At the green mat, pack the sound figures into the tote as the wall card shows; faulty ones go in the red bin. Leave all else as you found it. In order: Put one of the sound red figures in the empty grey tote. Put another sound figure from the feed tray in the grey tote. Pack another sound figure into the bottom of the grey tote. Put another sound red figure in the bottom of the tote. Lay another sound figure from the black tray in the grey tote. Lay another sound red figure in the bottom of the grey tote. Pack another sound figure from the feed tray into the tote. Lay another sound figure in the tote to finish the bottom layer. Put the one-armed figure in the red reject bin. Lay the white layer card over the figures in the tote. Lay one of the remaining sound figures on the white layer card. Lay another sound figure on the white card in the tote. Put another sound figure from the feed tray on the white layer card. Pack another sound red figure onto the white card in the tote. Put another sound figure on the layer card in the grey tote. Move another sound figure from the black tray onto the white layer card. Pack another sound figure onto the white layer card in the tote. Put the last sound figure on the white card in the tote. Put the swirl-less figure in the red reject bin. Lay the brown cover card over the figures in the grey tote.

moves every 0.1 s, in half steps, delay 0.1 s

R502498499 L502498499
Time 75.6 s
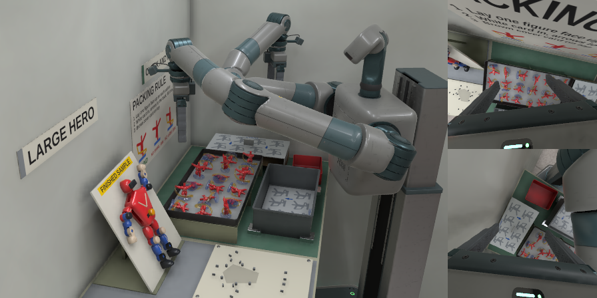C524 R550650713500600500511500401128e506620652 L469657639500600500489500599128e517605570

R502496499 L502496499
R502490499e499500498 L503490498e499496503
R503482498e499490498 L503480498e499486503
R503470498e499480498 L503470498e498474501
R504460500e499468498 L503458498e499464503
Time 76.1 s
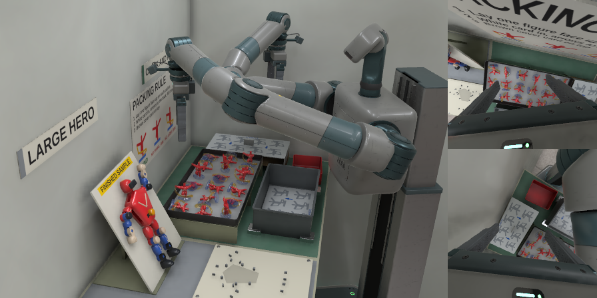C524 R550648713500600500511500401128e506620652 L469655639500600500489500599128e517604570

R503450501e499460498 L503450501e498456504
R503440501e499450498 L503440501e499448505
R502430499e499442498 L503430501e500440507
R503426498e499440498 L502426499e500436504
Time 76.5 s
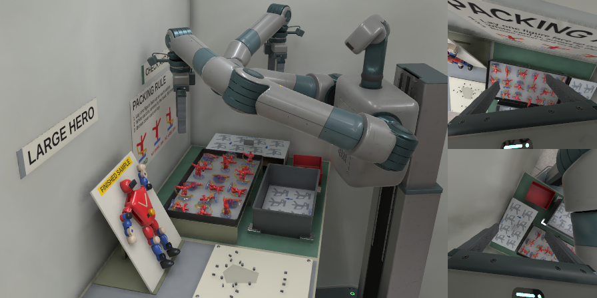C524 R550641713500600500511500401128e506613652 L469648639500600500489500599128e517597570

R503428498e499440498 L503426498e500436504
R503430498e499442498 L503430498e500438504
R502436499e499446498 L503436498e499442503
R502438499e499448498 L502438499e499444503
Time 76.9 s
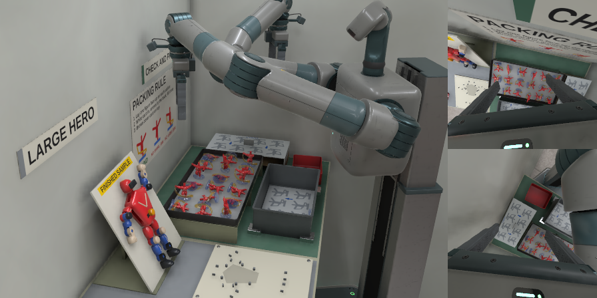C524 R550630713500600500511500401128e506602652 L469637639500600500489500599128e517587571

R502438499e499448498 L502438499e498444504
R503436498e499446498 L502436499e498442504
R504434500e499444498 L503436498e499440503
R504438500e499446498 L503438498e499442503
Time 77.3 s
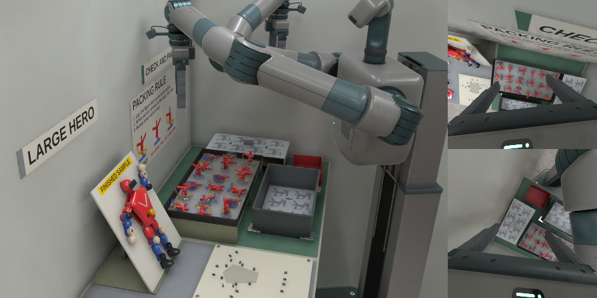C524 R550620713500600500511500401128e506593652 L469628639500600500489500599128e517578571

R503440501e499450498 L503440498e499444503
R502442499e499452498 L502442499e498448504
R502440499e499450498 L502438499e498446504
R503436498e499448498 L502436499e498444504
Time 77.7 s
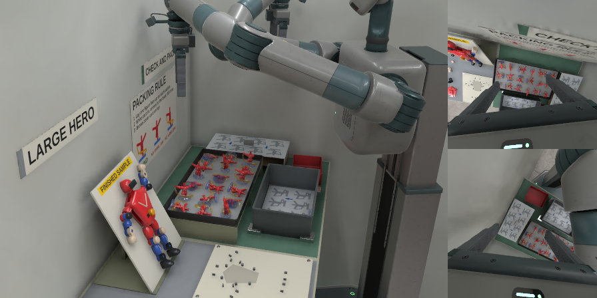C524 R550611713500600500511500401128e506584653 L469619639500600500489500599128e517569571

R503438498e499448498 L504436500e499442503
R503436498e499448498 L504436500e499442503
R503436498e499446498 L504436500e499442503
R502436499e499446498 L503436498e499442503
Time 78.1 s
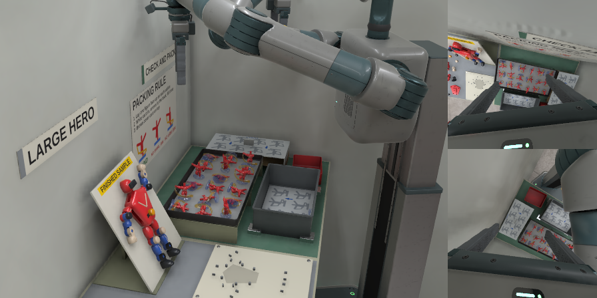C524 R550602713500600500511500401128e506575653 L469609639500600500489500599128e517559571

R502438499e499448498 L503440498e499444503
R503440501e499450498 L503440498e499446503
R504442500e499452498 L503440498e498446504
R504440500e499450498 L502438499e498444504
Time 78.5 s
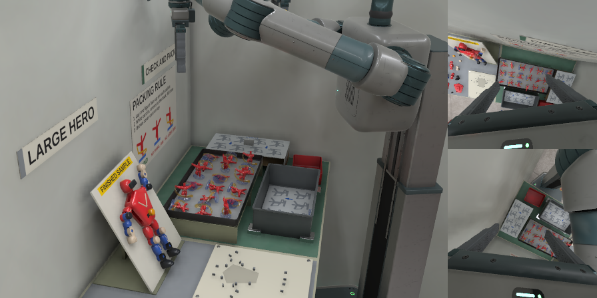C524 R550593713500600500511500401128e506565652 L469600639500600500489500599128e517550571

R503438498e498448497 L502438499e498442504
R503436498e498446497 L503436498e498442504
R503434498e498446497 L503436498e498440504
R503434498e499446498 L503434498e499440503
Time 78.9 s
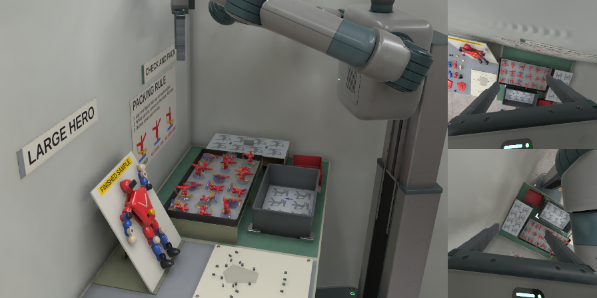C524 R550584713500600500511500401128e506556652 L469591639500600500489500599128e517541571

R503436498e499448498 L503436498e498442504
R503444498e498452497 L503442498e497446502
R503454501e498460497 L504452500e496452500
R503464501e498472497 L504464500e497464502
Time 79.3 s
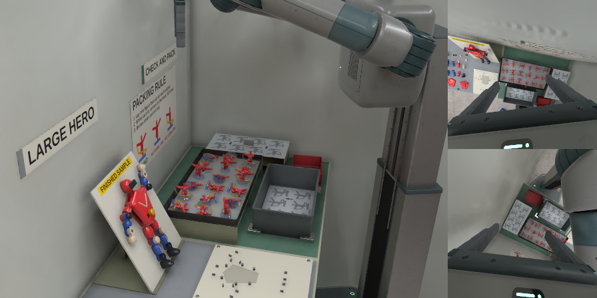C524 R550575713500600500511500401128e506547652 L469582639500600500489500599128e517532570

R502476499e498486497 L503476498e498478504
L502486499
R503492498
hold
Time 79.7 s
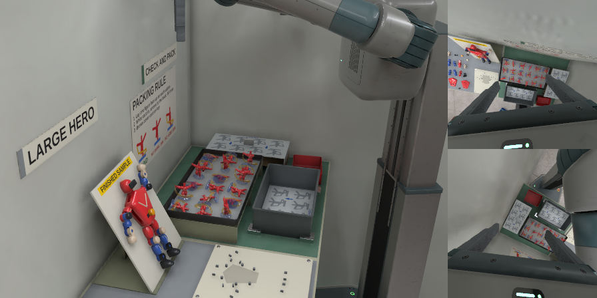C524 R550571713500600500511500401128e506542652 L469579639500600500489500599128e517527570

hold
hold
B500501499
B500507493
B499517483
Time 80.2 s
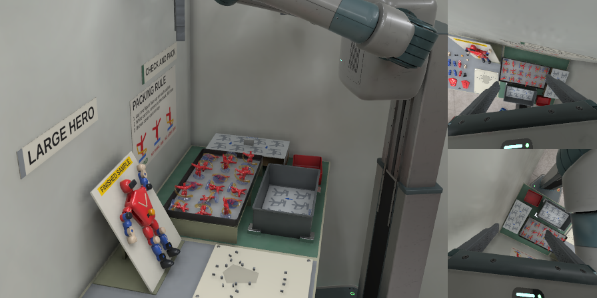C524 R550571713500600500511500401128e506542652 L468578639500600500489500599128e516526570

B499528473
B499537463
B499546455
B499554447
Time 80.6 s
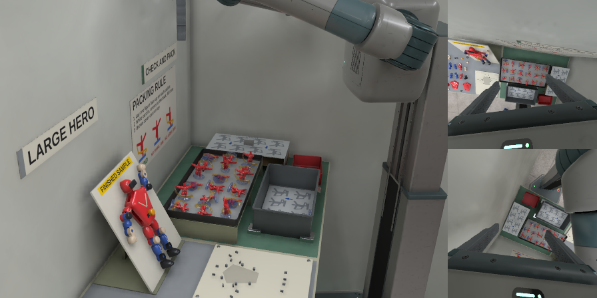C524 R557571709501600500504500400128e509542650 L470578641500600500496500600128e514526568

B500560440
B501565434
B501569430
B501572428
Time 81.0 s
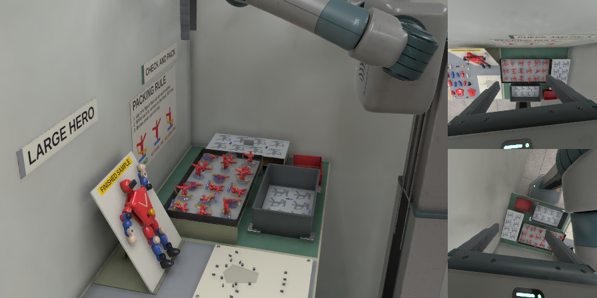C524 R572571695500600500488500401128e515542646 L476578642500600500512500599128e506526564

L503498494 B501573427
B500573428
B500571430
B500567433
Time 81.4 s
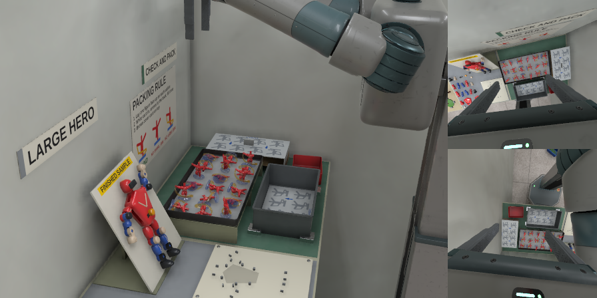C524 R588571675500600500468500405128e522542640 L483578644500600500532500595128e497526561

B501562437
B500555444
B500548452
B499539460
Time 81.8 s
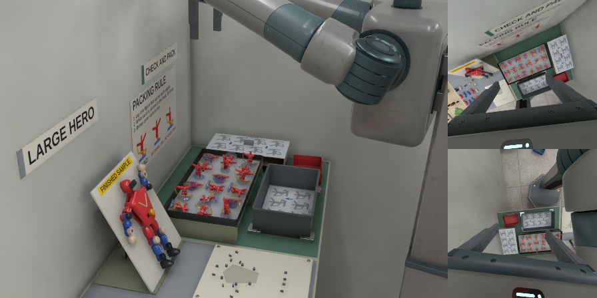C524 R597571656500600500451500413128e527542633 L489578643500600500549500587128e488526560

B499531469
B499521479
B499510490
hold
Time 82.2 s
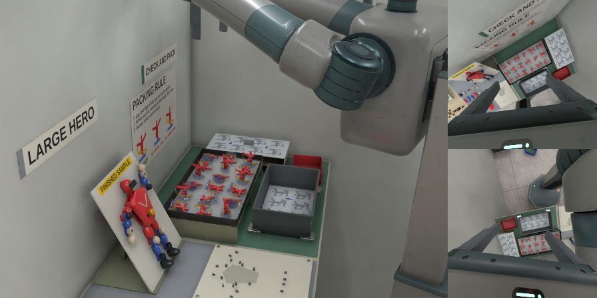C524 R601571645500600500443500418128e529542629 L491578643500600500557500582128e483526560

hold
hold
hold
hold
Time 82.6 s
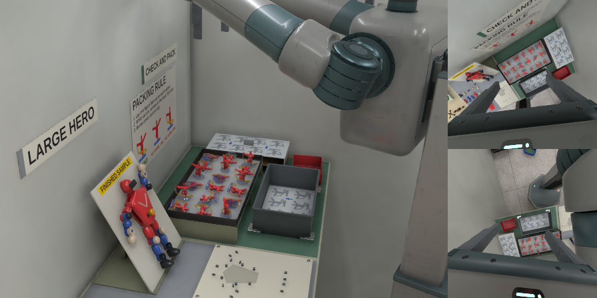C524 R602571646500600500443500418128e529542629 L492578644500600500557500582128e483526560

hold
hold
hold
hold
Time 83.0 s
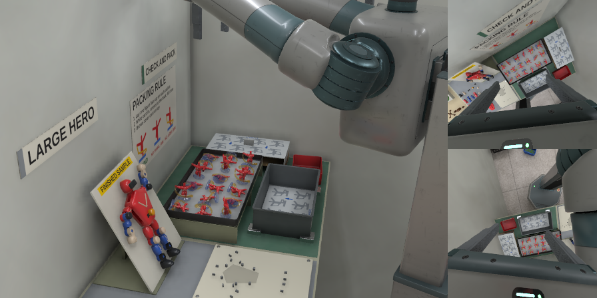C524 R602571645500600500443500418128e529542629 L492578643500600500557500582128e483526560

hold
R503498497
R508498496499500497500
R515498494497502495500
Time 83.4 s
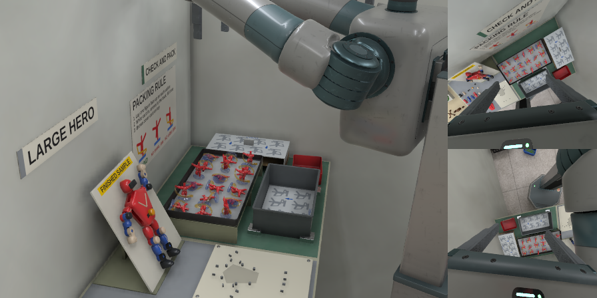C524 R602571645500600500443500418128e529542629 L492578643500600500557500582128e483526560

R525498494495504490500e504526525
R536498493490506486500e507532536
R549496491487506481500e510544552
R558494490483508475500e514550558
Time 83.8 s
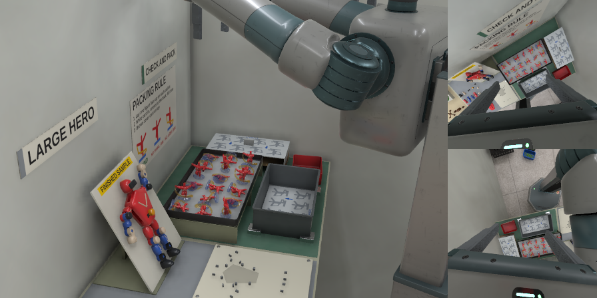C524 R604571645504600498442501419128e530543631 L492578643500600500557500582128e483526560

R566490484480508472500e520554566
R575486479475512468500e526562574
R581478472472512465500e532568580
R583468467468514462500e543578591
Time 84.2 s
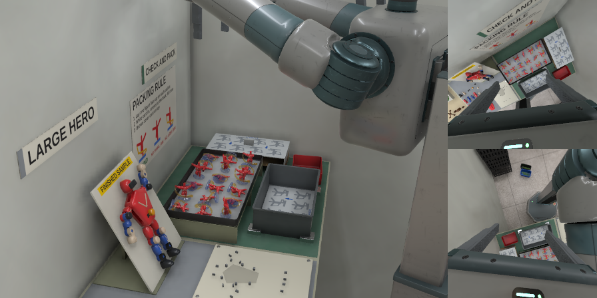C524 R614570643517598487438501421128e533549641 L492578643500600500557500582128e483526560

R583458460465516459500e551584593
R580446455460518457500e560590596
R572434448456522456500e571596598
R555424438458530456500e578598596
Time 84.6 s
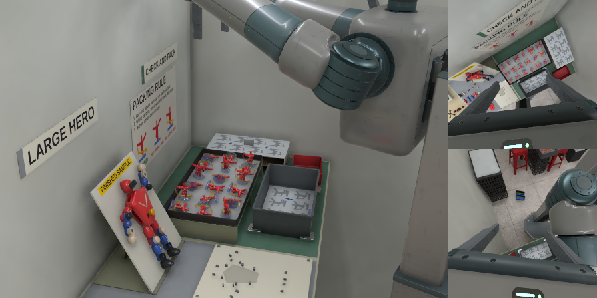C524 R626565638535589469432501426128e540560655 L492578643500600500557500582128e483526560

R526416424465542454500e590598596
R488414411474556451500e597594589
R450422405484566448500e608598587
R418434405491572444500e614596581
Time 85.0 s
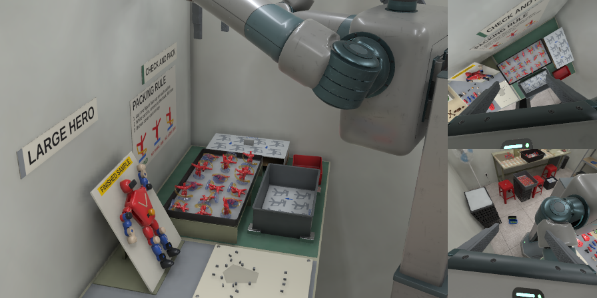C524 R632553629545571445420505440128e553573670 L492578644500600500557500582128e483526560

R392452413496574444500e624590576
R371474425500576443500e636588573
R358500439502576444500e643584565
R348526455506576443500e647578558
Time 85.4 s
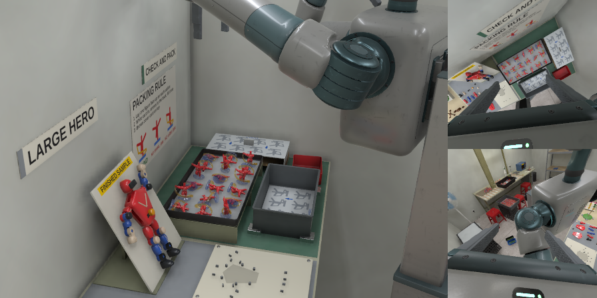C524 R618544615540556427409529472128e570586682 L492578643500600500557500582128e483526560

R347554472511574442500e647566547
R350580488515570444500e649556542
R360604503519568445500e645546532
R374624517522564446500e647536528
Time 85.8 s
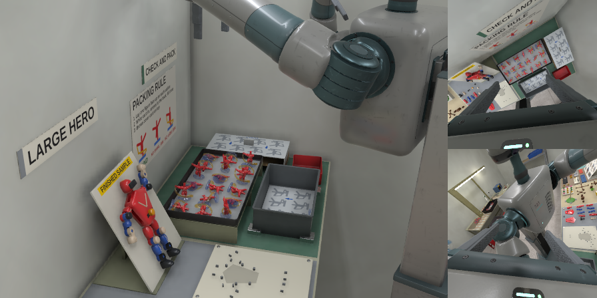C524 R595550610527549417418557507128e592596690 L492578644500600500557500582128e483526560

R394640528524560447500e642526523
R416652537526554448500e638520517
R439660543527548450500e629510512
R459660547529544453500e620502509
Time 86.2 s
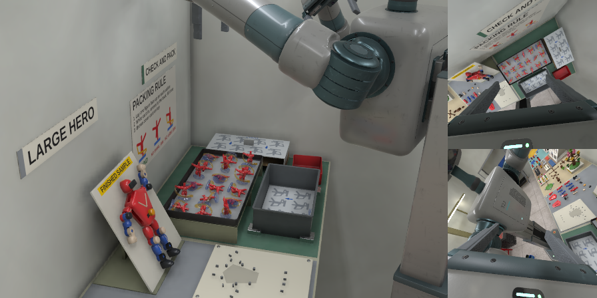C524 R577569614515552416444575536128e613601694 L492578643500600500557500582128e483526560

R480656548528538455500e610496505
R497646547527532458500e598490503
R512634546527526465500e587490500
R526616547532516475500e571484501
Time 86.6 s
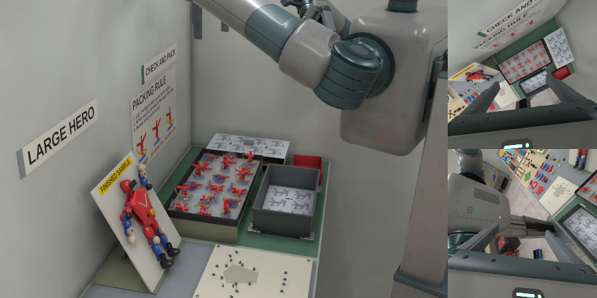C524 R572593622512560421474579555128e631601695 L492578643500600500557500582128e483526560

R539590547538504487500
R542560544539494498500
R537532536536488506500
R527514526527488507500
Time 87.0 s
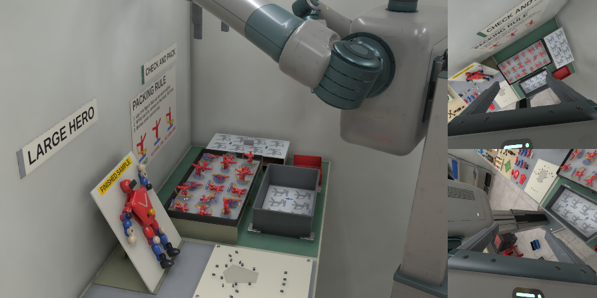C524 R577609629514571431485571569128e641598695 L492578643500600500557500582128e483526560

R516504514519490506500
hold
R504498501
hold
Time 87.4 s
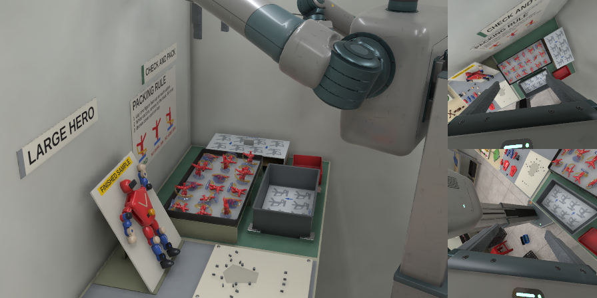C524 R580611633515579441478561576128e642596696 L492578643500600500557500582128e483526560

hold
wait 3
R500496494
R501496492
hold
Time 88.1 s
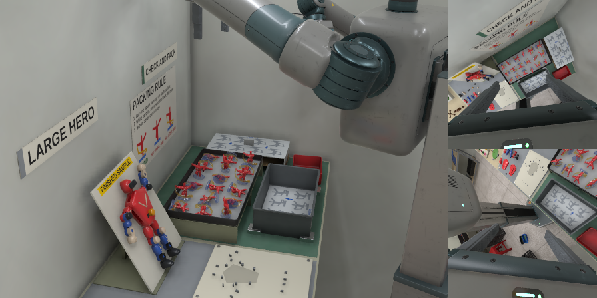C524 R580611633515580441478561576128e641596696 L492578643500600500557500582128e483526560

hold
hold
hold
R497500497
R485506499500504500500
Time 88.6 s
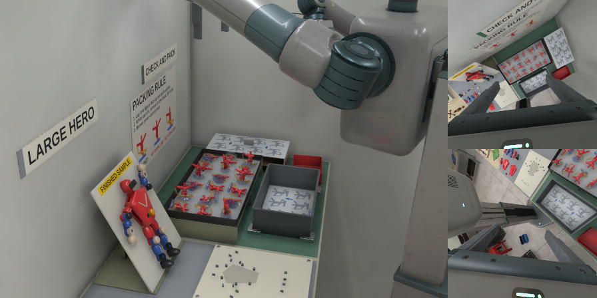C524 R580611632515580441478561576128e641596696 L492578643500600500557500582128e483526560

R461518504503508499500
R429534510504516499500e456520498
R396554516507522498500e438528496
R366578522511528498500e422530495
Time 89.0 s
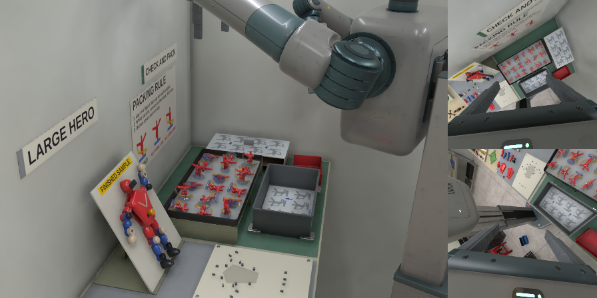C524 R574614634513580442482560578128e638597696 L492578643500600500557500582128e483526560

R343600527516532497500e405534489
R327622532523536495500e391534484
R317640535529536495500e381534479
R318654540538536494500e372530474
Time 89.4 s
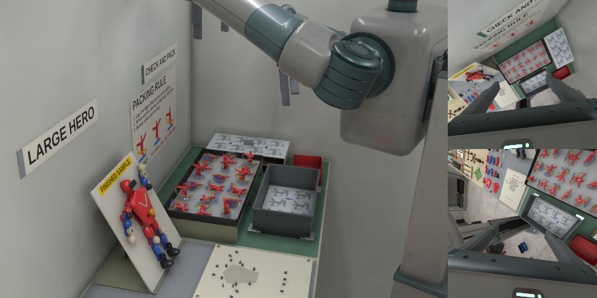C524 R551629638507584446497554584128e625602695 L492578643500600500557500582128e483526560

R323662544544534494500e369526469
R336662548550530496500e370520465
R352654551554526497500e376516460
R370640553555520500500e387510460
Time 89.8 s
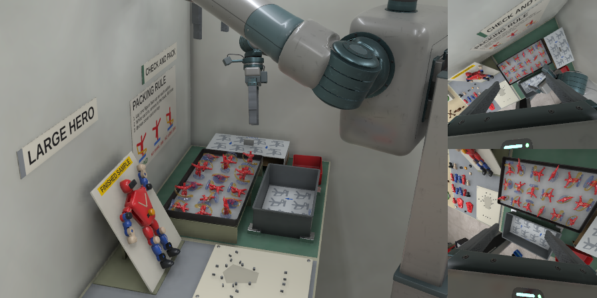C524 R524653645503593464514536592128e606606690 L492578643500600500557500582128e483526560

R389618553554516501500e399504462
R408594549549510504500e413502464
R427570543540506505500e430500470
R449546533530504504500
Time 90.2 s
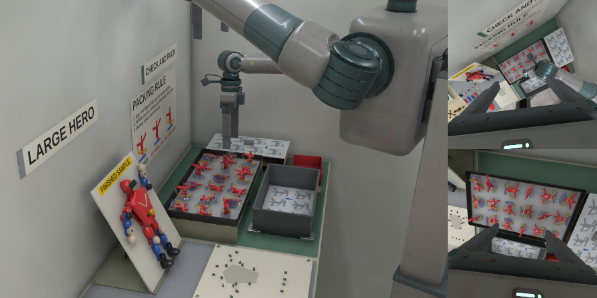C524 R507672653502599489521511597128e589608685 L492578643500600500557500582128e483526560

R470526520520502504500
R484512509
hold
hold
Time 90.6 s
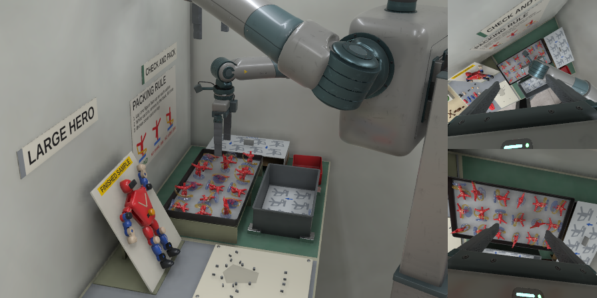C524 R502677657500600499522501597128e584608682 L492578643500600500557500582128e483526560

hold
hold
R490504509504500499460
R479512525509500497460
R457526551520500496460
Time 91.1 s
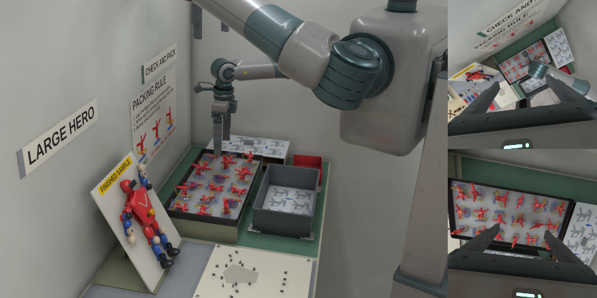C524 R502677657500600500522500597108e584608682 L492578643500600500557500582128e483526560

R439538574530498493460
R432542583534498493460
R435538581534498493474
R449528565527498494500
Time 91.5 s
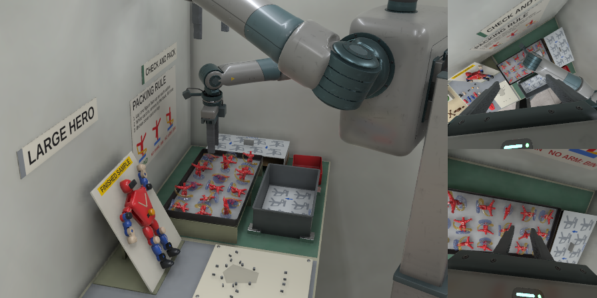C524 R493683668504599514522486597031e575607677 L492578643500600500557500582128e483526560

R464520545
R480510527511500499500
hold
hold
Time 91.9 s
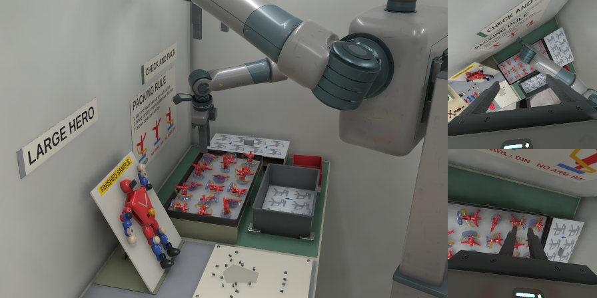C524 R487687675506597523521477595029e567606672 L492578643500600500557500582128e483526560

hold
hold
R496508499
R492520504
R489534509
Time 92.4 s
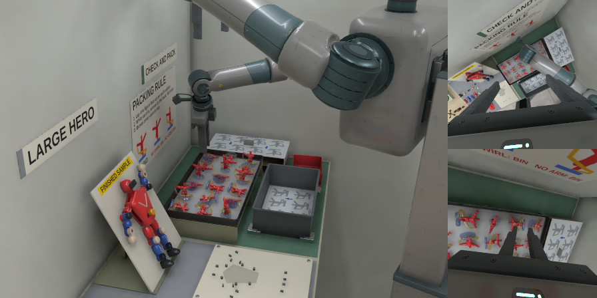C524 R487687676505597524521476595029e567606672 L492578643500600500557500582128e483526560

R485544512500498500500
R489552513
R496554513
R501546511
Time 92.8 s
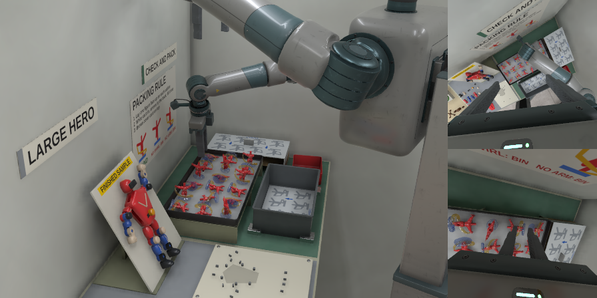C524 R485693678506597523520476595029e564608669 L492578643500600500557500582128e483526560

R504534508
hold
hold
R501502498
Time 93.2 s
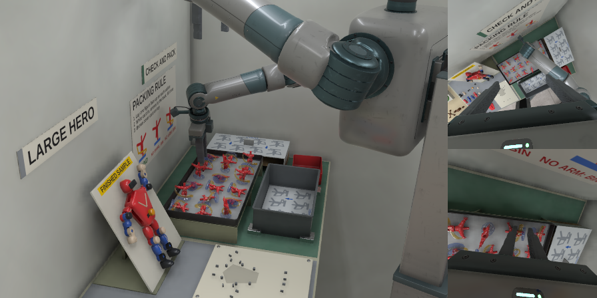C524 R485699679505597523520476595029e564611667 L492578643500600500557500582128e483526560

hold
R501498498500500500485
hold
hold
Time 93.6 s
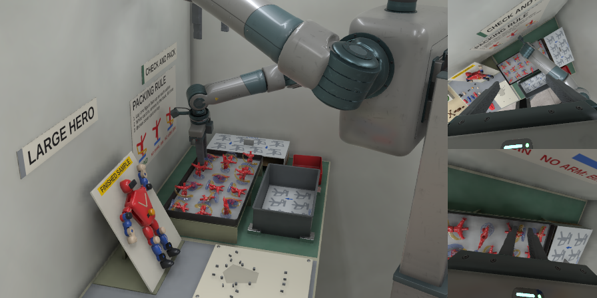C524 R485700680505597523520476595028e564611666 L492578643500600500557500582128e483526560

hold
hold
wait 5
R503480497
R505460497
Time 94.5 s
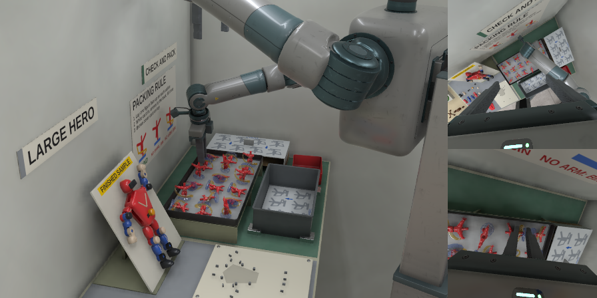C524 R485700680505597523520476595019e564611666 L492578643500600500557500582128e483526560

R512428496499506502500
R528408491499518502500
R565408482494542504500
R607426471492568506500
